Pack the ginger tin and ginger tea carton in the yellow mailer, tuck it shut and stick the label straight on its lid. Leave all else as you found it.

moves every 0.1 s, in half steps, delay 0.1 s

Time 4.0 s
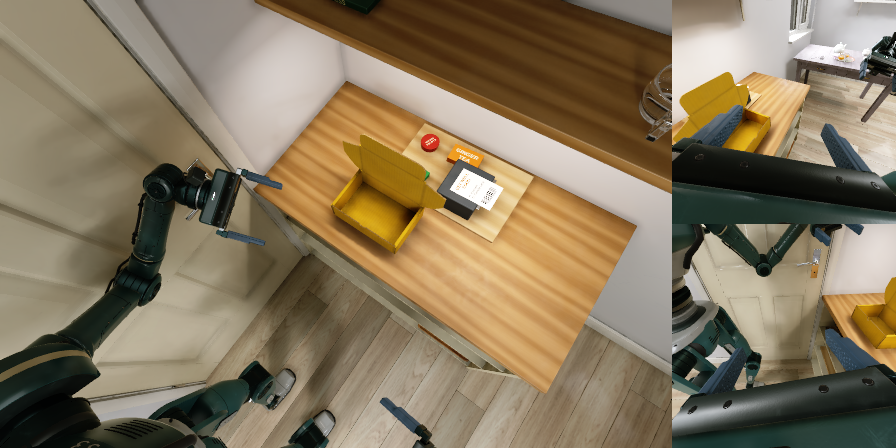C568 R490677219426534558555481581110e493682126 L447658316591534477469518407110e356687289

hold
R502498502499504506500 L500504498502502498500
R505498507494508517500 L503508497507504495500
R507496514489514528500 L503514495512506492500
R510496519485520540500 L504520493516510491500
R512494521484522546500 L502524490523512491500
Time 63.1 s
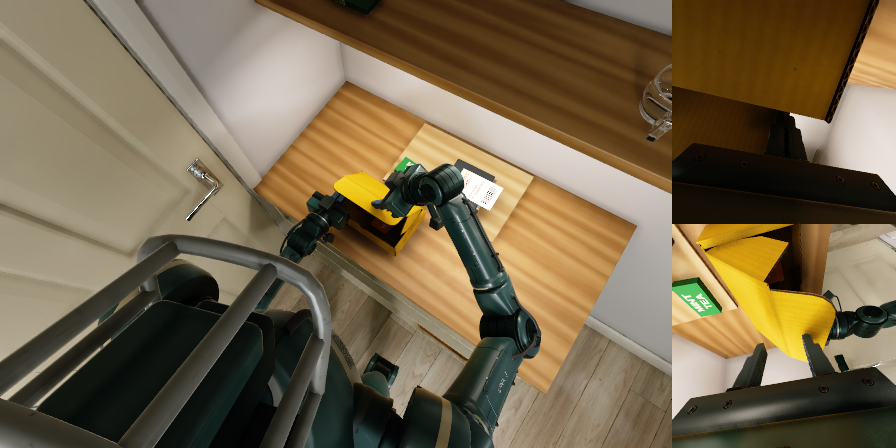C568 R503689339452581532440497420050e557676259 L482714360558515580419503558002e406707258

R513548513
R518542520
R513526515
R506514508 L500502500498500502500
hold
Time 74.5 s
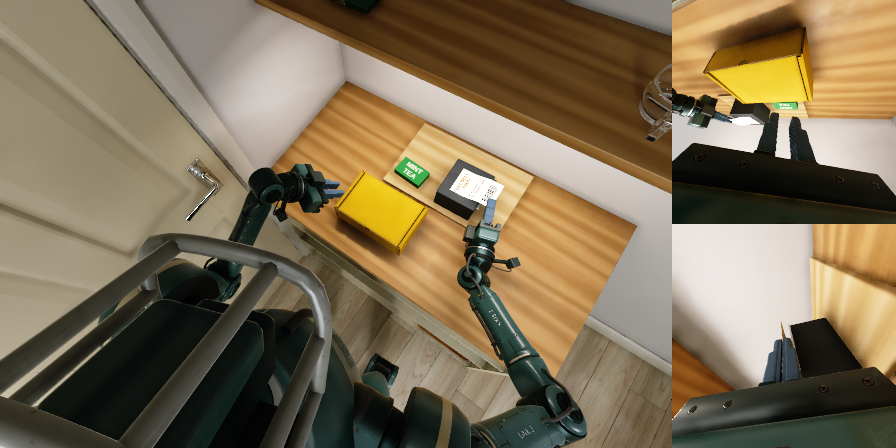C568 R573710343534503594499600498000e571680224 L476697347561574527460500591016e400703293

R498450502
R495448503498498502500
R477462501493498505500
R453478500486498507500
R422490499482500508500e505490524
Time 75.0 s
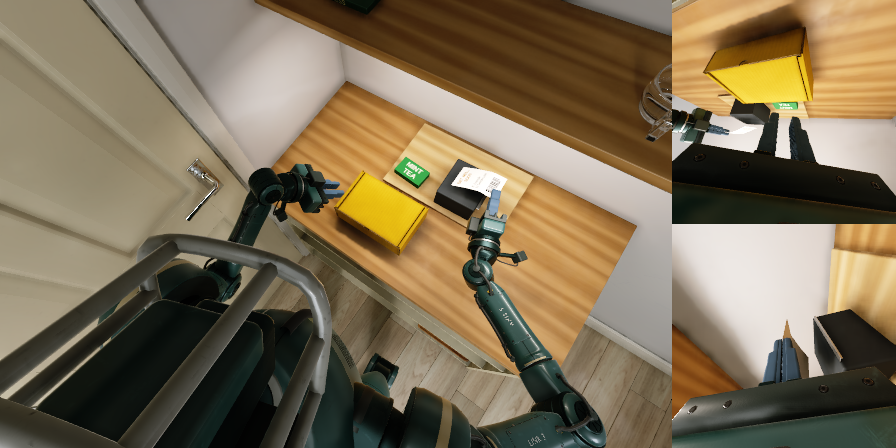C568 R570699343533507594497600494000e575675223 L476697347561574527460500591016e400703293

R398494497482502508500
R387500493485506505500
R388502489489510502500
R389504485495510497500
R391506484501508494500e439546542
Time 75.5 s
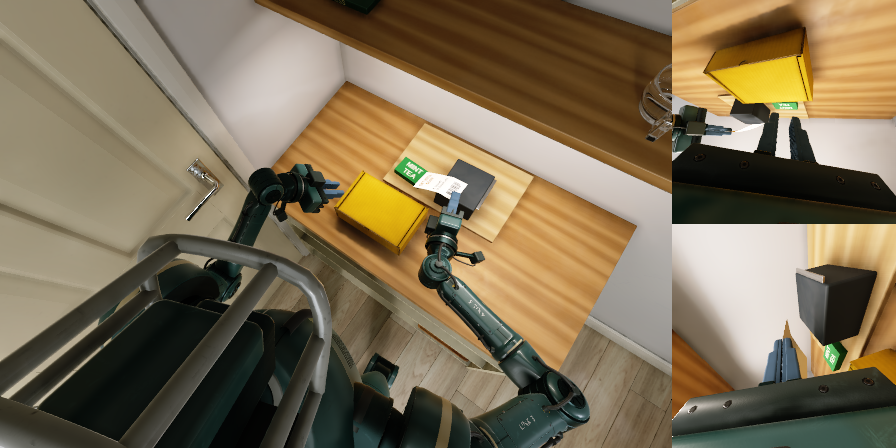C568 R542698341537521591491598481000e567683234 L476697347561574527460500591016e400703293

R391510482510504494500e435546533
R392514480516500493500e433546524
R399518477518496494500e440540513
R415520479520492494500
R444526485515492495500
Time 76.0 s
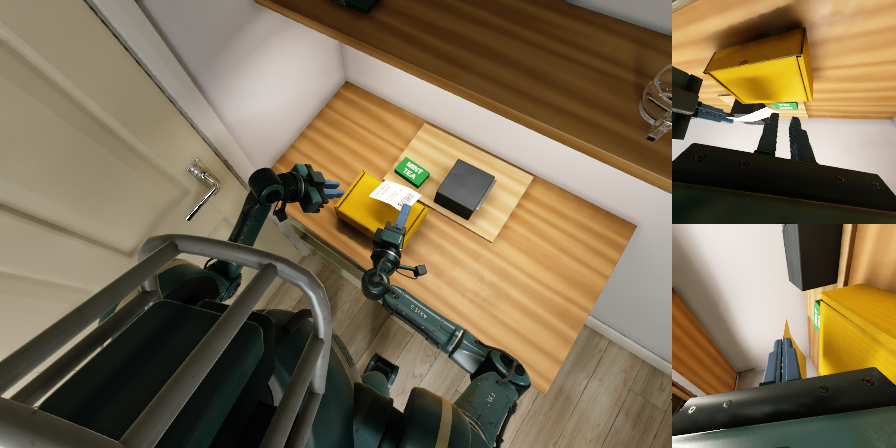C568 R514702336539509592497600492000e551693239 L476697347561574527460500591016e400703293

R473530494509494498500
R492520498504498499500
hold
hold
hold
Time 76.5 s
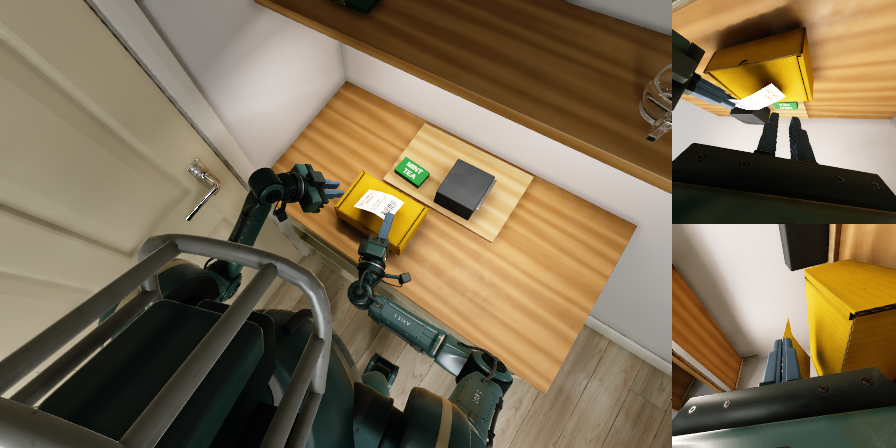C568 R509707335536502593499600498000e548695239 L476697347561574527460500591016e400703293

hold
hold
R502500502
hold
hold
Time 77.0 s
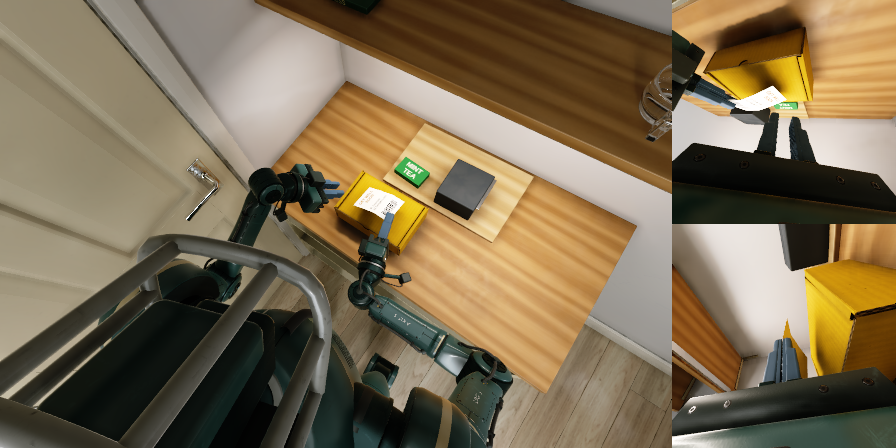C568 R509707335536502593499600498000e548695239 L476697347561574527460500591016e400703293

hold
R500512502 L512510503
R501526504498500498500 L525520506
R501528504495498493500 L537530508500500498500
R502520502490498488500 L545534508502500498500
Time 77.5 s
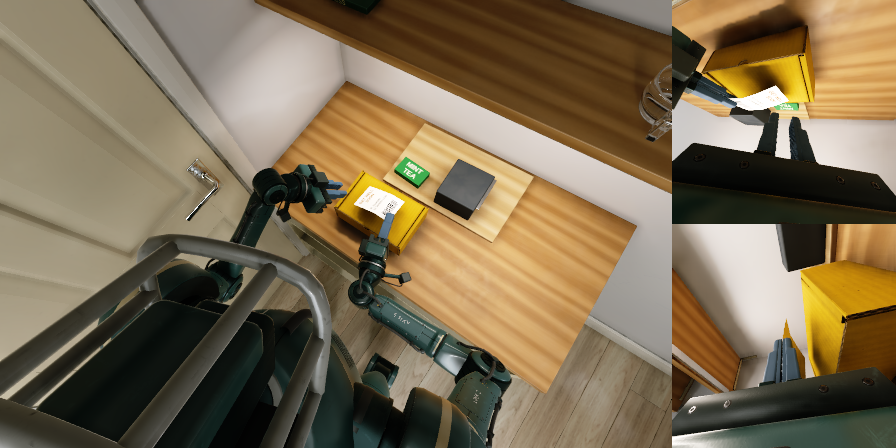C568 R509709335536502593500600498000e547695239 L479699348561574527460500591016e401703293

R500514500486500480500 L547538509502500498500
R500512500481500475500 L547538509502500498500
R500512500479500473500 L544542506e527506488
R500510500479500473500 L540544503e526506485
R500510500480500471500 L533542501
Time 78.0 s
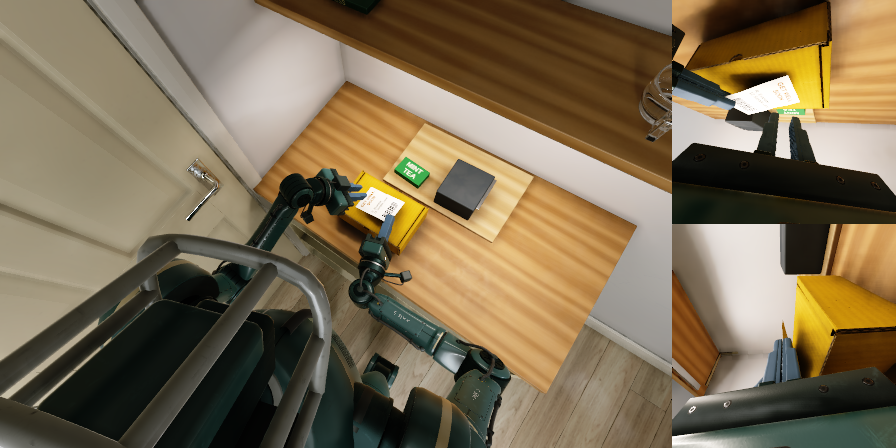C568 R509714336537509593521596482000e547695241 L492711350562573528460499591016e409705290

R500510500481500473500e500492516 L525538499
R500508500484500478500 L516532500
R500504500487500485500 L508524500
R500504500494500492500 L502512500
hold
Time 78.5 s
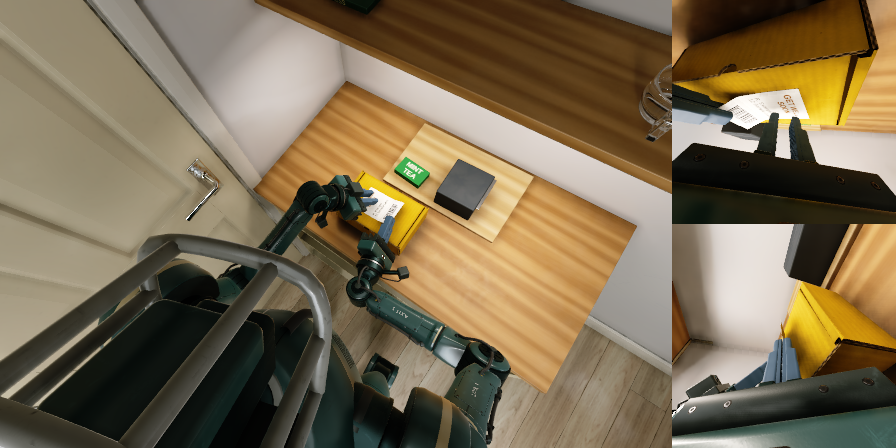C568 R509716336539515591539587468000e547694243 L497719350562573528460499591016e411705288

R500500500
R500500500500500500500
hold
L500506500
L500514500
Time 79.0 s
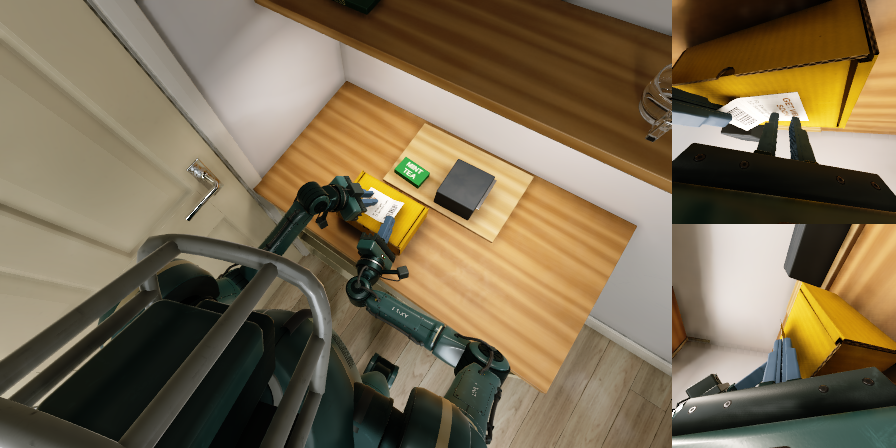C568 R509716336539515591540586468000e547694243 L497719350562573528459499591016e411705288

L500516500
L498514500
R500500500
L498514500500502502500
hold
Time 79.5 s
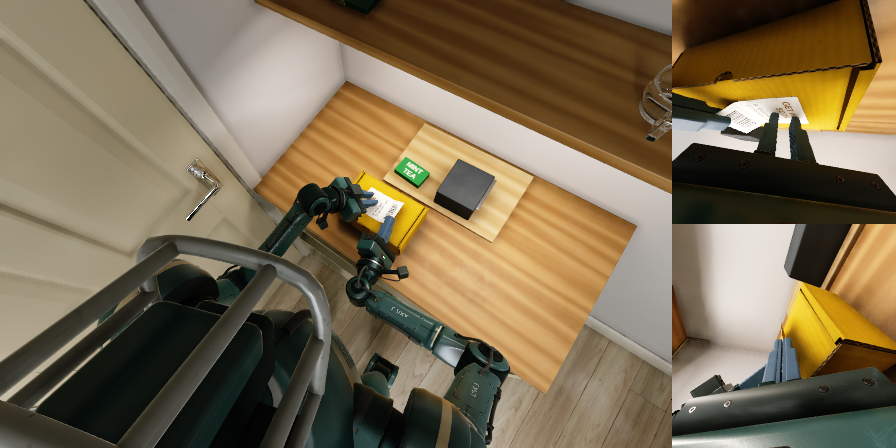C568 R509716336540515591540586469000e547694243 L497721350563572529459499591016e410705288

hold
R500498500500500500514
R498494502
R500492502
R502494498
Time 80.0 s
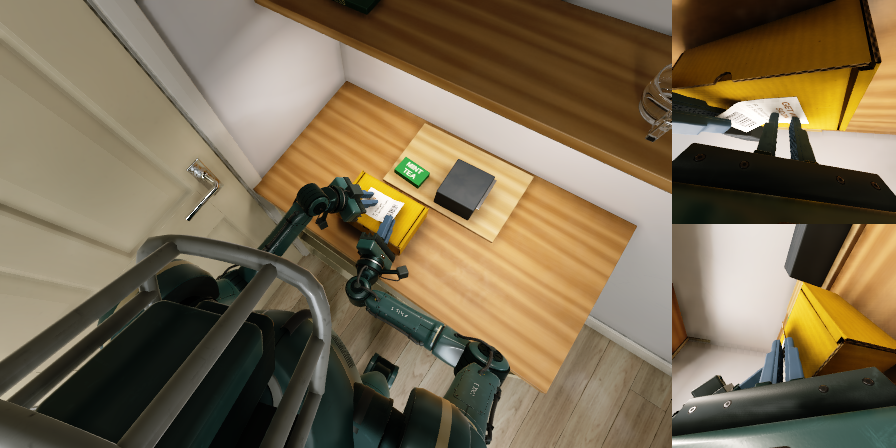C568 R509715336539515591540586469010e547694243 L497721350564572529460499592016e410705288

R512490492
R519486488
R526476483
R529466480 L498512500
R529454482 L498502500
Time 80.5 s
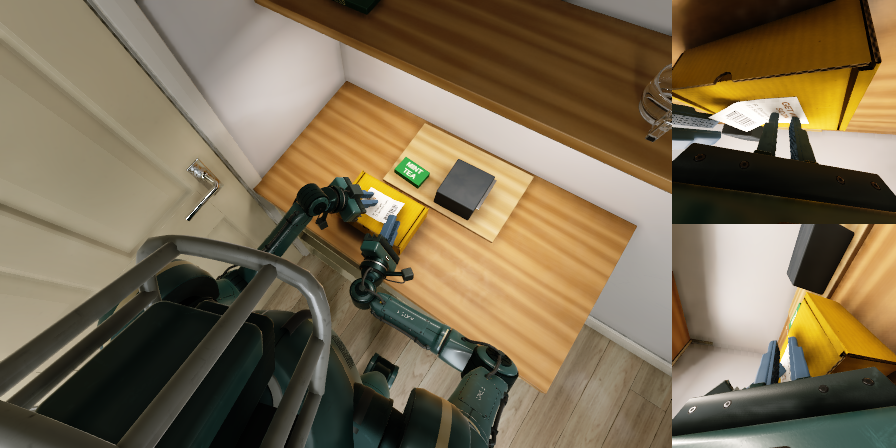C568 R513710333539515591539586469014e553691240 L497721350564572529460499592016e410705288

R524444485 L503492497
R522438486e532478495 L525490479
R522438486e531476497 L547496465
R520446486 L537510473
R515458489 L514518491
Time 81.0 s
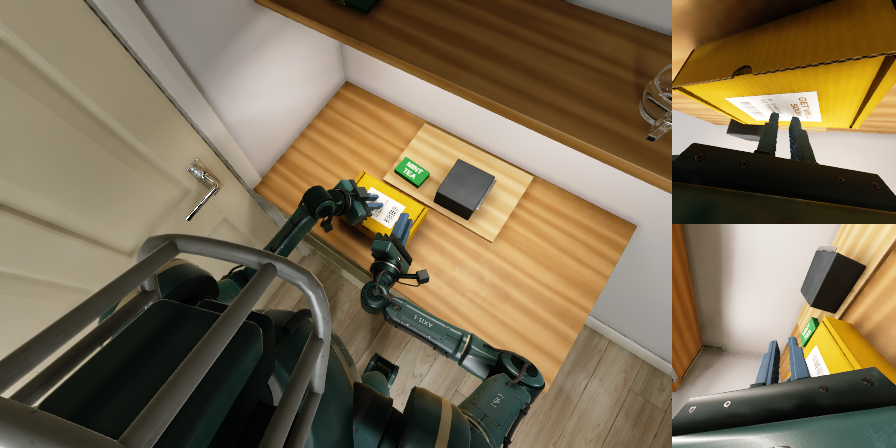C568 R519695328539515591540586469014e561686238 L503720345563573528460499592016e415706286

R507476495 L500516500
L498510500
L498500500
L503490497
L525490481
